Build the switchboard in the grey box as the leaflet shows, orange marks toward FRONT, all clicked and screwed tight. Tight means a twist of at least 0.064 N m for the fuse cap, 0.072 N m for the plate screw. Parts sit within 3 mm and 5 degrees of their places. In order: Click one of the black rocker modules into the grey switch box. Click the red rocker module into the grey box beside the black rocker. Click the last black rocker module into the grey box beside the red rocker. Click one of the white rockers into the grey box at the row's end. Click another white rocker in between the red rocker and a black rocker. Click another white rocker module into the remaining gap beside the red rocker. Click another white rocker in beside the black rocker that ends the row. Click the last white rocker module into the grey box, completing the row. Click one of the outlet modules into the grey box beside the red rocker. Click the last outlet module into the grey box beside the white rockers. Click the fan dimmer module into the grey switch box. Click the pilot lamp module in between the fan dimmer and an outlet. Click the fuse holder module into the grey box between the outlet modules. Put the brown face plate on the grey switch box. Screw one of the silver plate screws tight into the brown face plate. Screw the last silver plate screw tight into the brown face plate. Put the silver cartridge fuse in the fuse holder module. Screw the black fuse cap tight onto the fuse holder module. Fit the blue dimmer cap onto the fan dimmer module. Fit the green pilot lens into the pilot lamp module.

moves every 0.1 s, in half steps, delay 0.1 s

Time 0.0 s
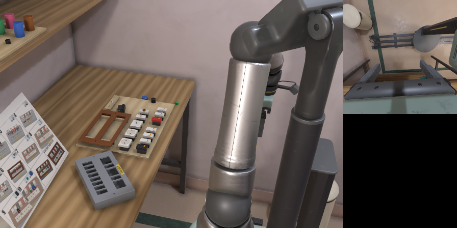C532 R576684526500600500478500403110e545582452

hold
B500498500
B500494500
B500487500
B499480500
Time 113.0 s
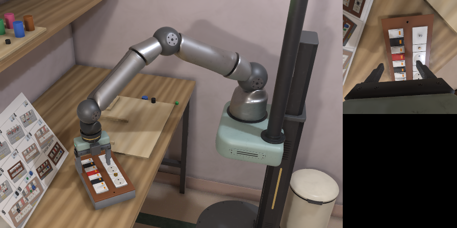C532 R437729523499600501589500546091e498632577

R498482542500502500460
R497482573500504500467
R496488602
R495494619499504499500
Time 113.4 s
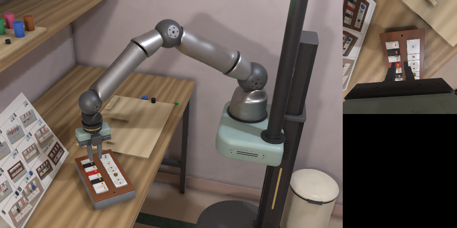C532 R437726535499600502590500544021e499627583

R494498623499504499500
R494500623500504500500
R495500624500506500500e514484574
R495500624500506500500e514488574
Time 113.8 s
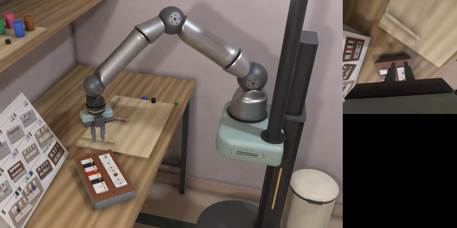C532 R435725562499600501591500541021e502621599

R495500624500506500500
R494498620500506500500
R494500623500506500500
R494500626500506500500
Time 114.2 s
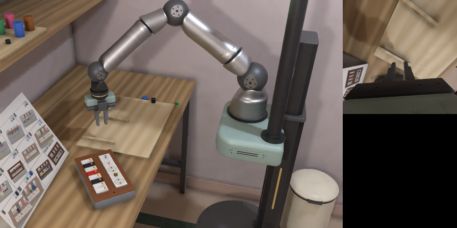C532 R434725586499600501593500537021e506618615

R495500624500506500500
R494500623500506500500
R494500623500506500500
R494502623500504500500
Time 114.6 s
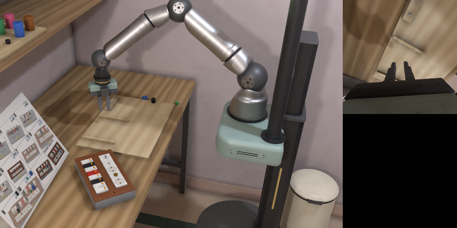C532 R433725617499600500595500532021e509619628

R495508622500504500500
R495522616500506500500
R496536602
R497544565500504500500
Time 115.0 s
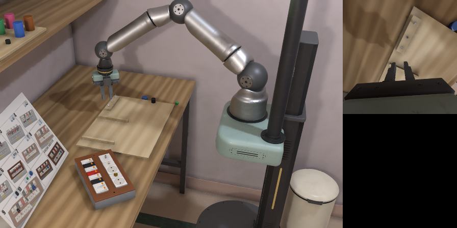C532 R432727641500600500596500529021e511625640

R497542530
R500524508
R500508503
hold
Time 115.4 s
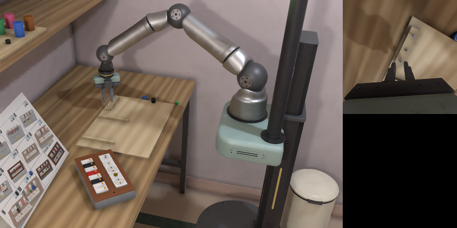C532 R432736650500600500596500528021e510631644

hold
R500512500
R500526500501500499500
R500532500
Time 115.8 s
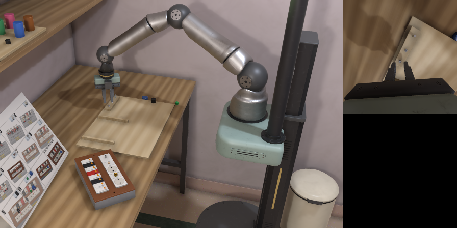C532 R432737650500600500596500527021e510632644

R500526500
R501516501
R500506500500500500479
hold
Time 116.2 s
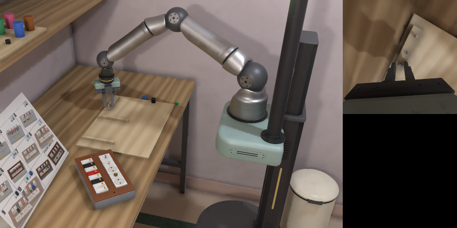C532 R432742650500600500596500527021e508635644

hold
hold
R500498500
R500482500
R500464497
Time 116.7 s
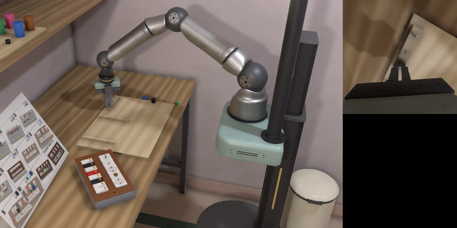C532 R432742650500600501596500527008e508635644

R499452479500498500500
R500448456500496500500
R500456424500494500500
R500472397500494500500
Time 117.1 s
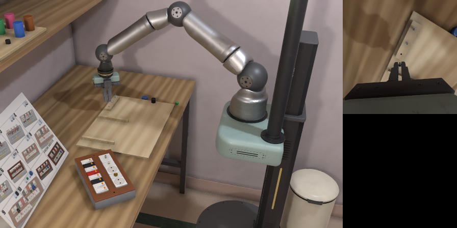C532 R432731643500600501596500529008e510628642

R499488384499494499500
R497496382499494499500e486488453
R499500381500494500500e483492453
R499500381500494500500
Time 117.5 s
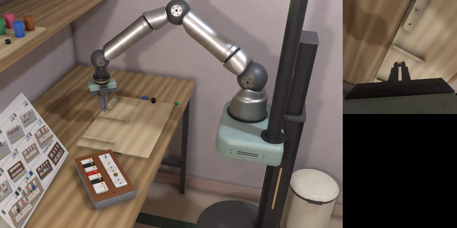C532 R432729621500600500594500533008e508623631

R500500383500494500500
R499500384500492500500
R497500382500492500500
R499500384499494501500
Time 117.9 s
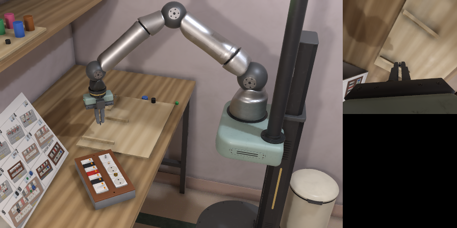C532 R431729591500600501592500539008e504622619

R500500383499494501500
R500502383500494500500
R499506387500496500500
R498510398500496500500
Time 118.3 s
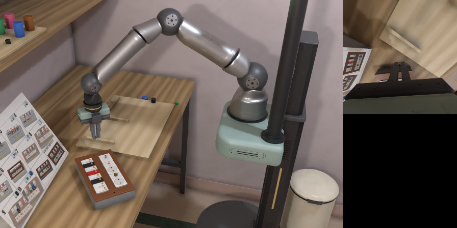C532 R431729565500600501590500543008e500624605

R499514425500496500500
R499520455499496501500
R501512480
R500504494
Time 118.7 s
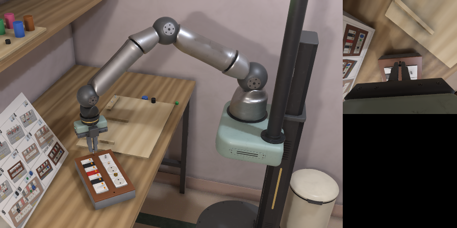C532 R431732551499600500589500545008e497629595

hold
hold
R501504504500500497500
R500508506
R500508503
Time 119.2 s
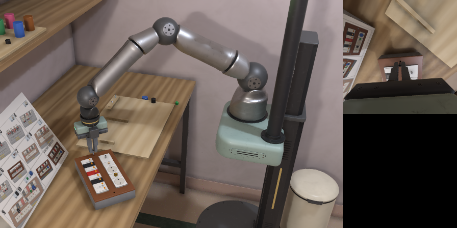C532 R431733551500600500589500545008e497629594

R501506499
R501506499
R501506499
R500506500
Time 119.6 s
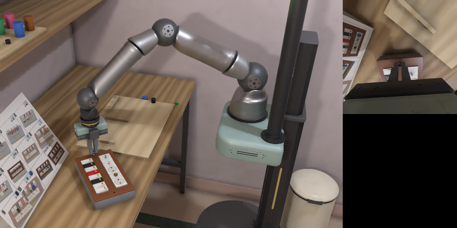C532 R431734551500600500589500545008e496630594

R499508501
R499510501
R500510500
R500508500
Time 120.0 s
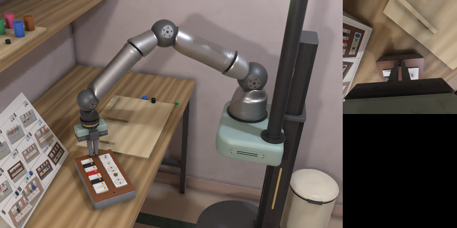C532 R431736551501600500589500545008e496631594

hold
hold
R499504499501528501500
R499506499501560501500
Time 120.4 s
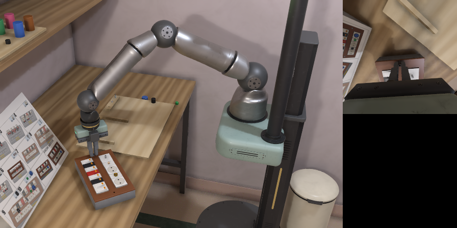C532 R431737551501600500589500545008e495632594

R499506499500586500500
R499506499499606501500
R499506499501614501500
R499506499500614500500
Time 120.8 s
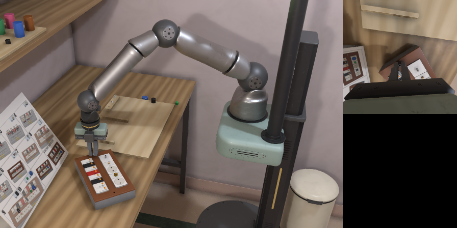C532 R431737551500600500599500486008e497629589

R499506499500614500500
R499506499500614500500
R499506499500616500500
R499506499500614500500
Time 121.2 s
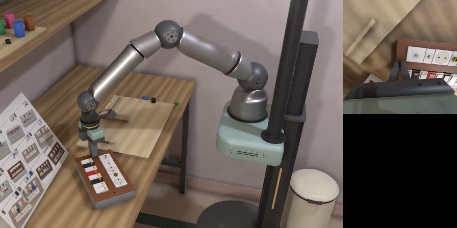C532 R431737551500600500553500415008e499627581

R499506499500614500500
R499506499501616501500
R499506499501614501500
R499506499499614501500
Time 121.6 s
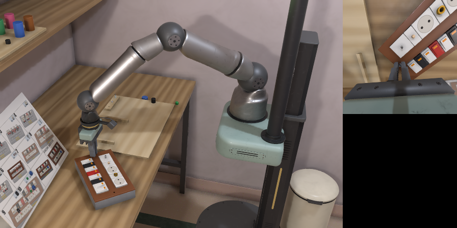C532 R431737551500600500469501405008e501626573

R499506499499614501500
R499506499501614501500
R499506499501616501500e508508471
R499506499500616500500
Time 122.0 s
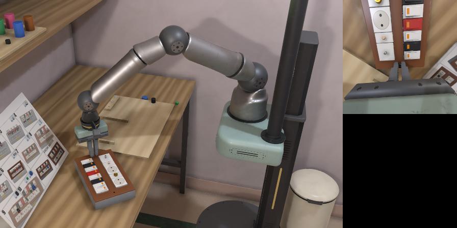C532 R431737551500600500408500462008e504627566

R499506499499614501500
R499506499500614500500
R499506499500614500500
R499506499501616501500
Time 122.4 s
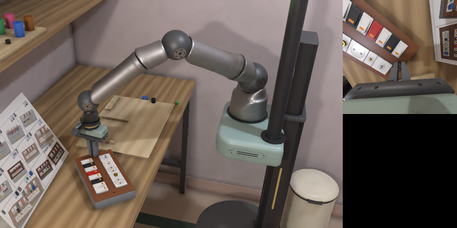C532 R431737551500600500411500546008e506628560

R499506499501616501500
R499506499501610501500
R499506499500586500500e511520462
R500506500500556500500e516534447
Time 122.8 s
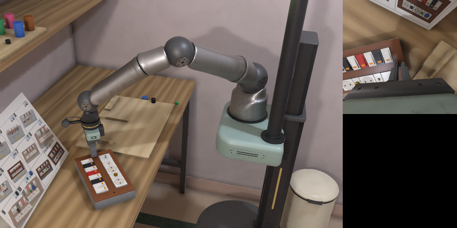C532 R431737551500600500477500597008e508631552

R499506499501528501500
Re506514480
hold
hold
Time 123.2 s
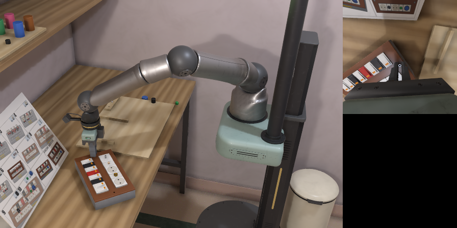C532 R431737551500600500503500600008e511636545

R499506499500500500510
R499506499500500500507
hold
hold
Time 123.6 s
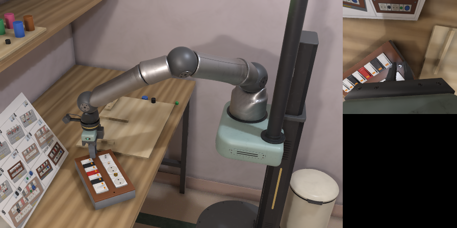C532 R431738551500600501503499600018e510636545

R500498500499496501500
R500494500499472499500
R501492499500442500500
R499494499500416500500
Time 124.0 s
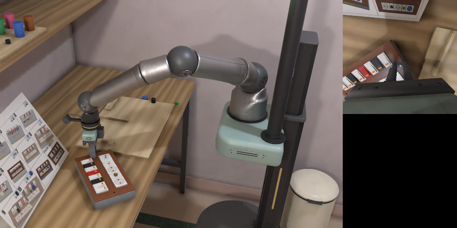C532 R431737551500600500494500600015e510635545

R500496500500396500500
R499500501500388500500
R500500500500388500500
R501500499500388500500
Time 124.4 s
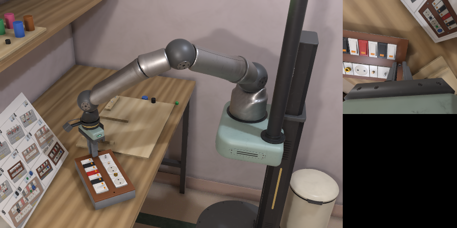C532 R431736551500600500436500577015e509631551

R500500500500388500500
R500498500500388500500
R500500500501388499500e490492528
R500500500501388499500
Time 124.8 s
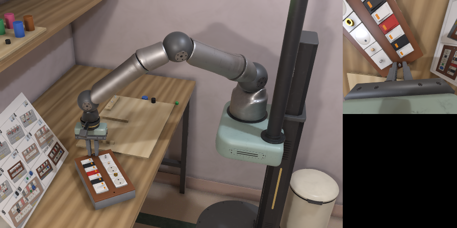C532 R431736551499600500400499501015e507628558

R500500500499388499500
R499500501499386499500
R500500500500386500500
R501500499500386500500
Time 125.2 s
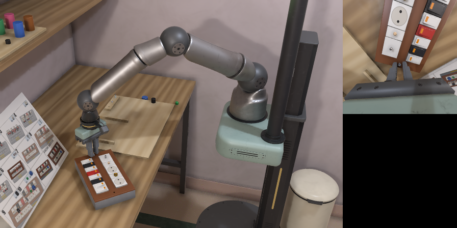C532 R431736551500600500434500424015e504627566

R500500500500388500500
R500500500500388500500
R500500500500388500500
R500500500500388500500
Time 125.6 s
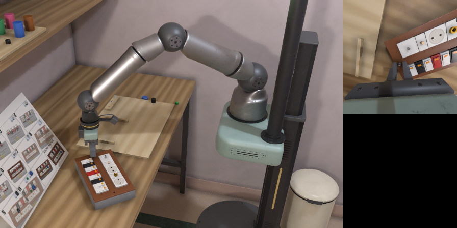C532 R431736551500600500526500404015e502626573

R500500500500388500500
R500500500500388500500
R500502500500386500500
R500502500501386499500
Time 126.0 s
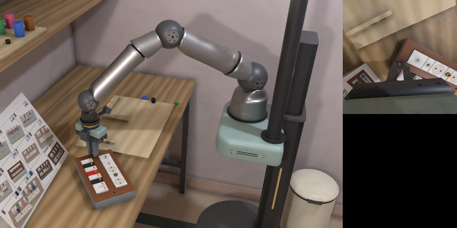C532 R431736551500600500590500457015e500627581

R500500500500388500500
R500500500500388500500
R501500501500388500500e493508525
R500500500500388500500
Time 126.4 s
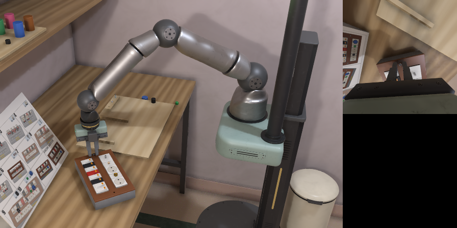C532 R431736551500600500591500542015e497629589

R500500500500388500500
R499500501500388500500
R500500500500386500500
R501502499500386500500
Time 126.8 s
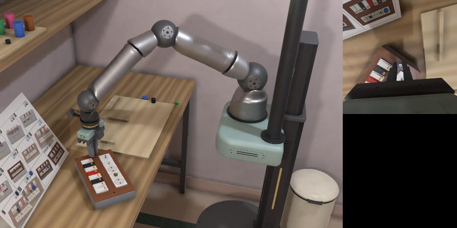C532 R431736551500600500527500596015e495632595

R500502500500392500500
R500504500500418500500
R500502500500446500485
R500500500500472500500
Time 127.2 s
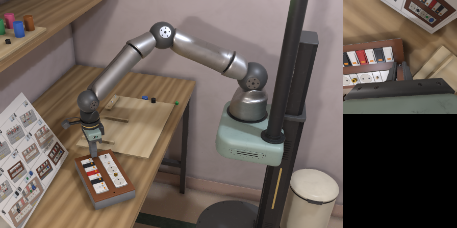C532 R431737551500600500452499588015e494635600

hold
hold
R500500500499506499500
R500500500500530500500
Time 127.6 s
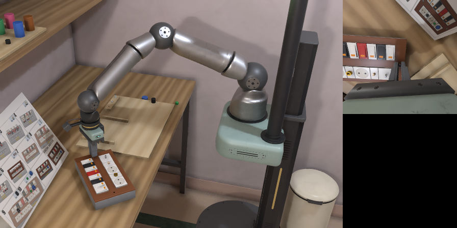C532 R431737551500600500442499581008e494636601

R500500500500558500500
R501500499500584500500
R501500499500604500500
R501500499500612500500
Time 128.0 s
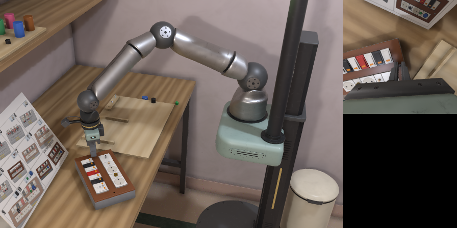C532 R431737551500600500470500595008e494634598

R501500499500612500500
R500500497500612500500
R500500497500612500500
R500500497500614500500
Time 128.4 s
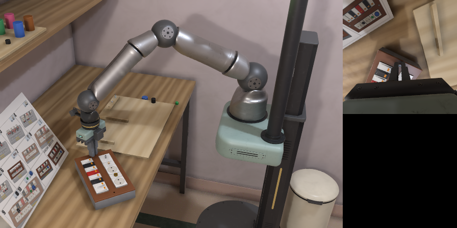C532 R431737551500600500560500580008e496630592

R500500497500614500500
R499500496500612500500
R499500496500612500500
R499500496499612501500
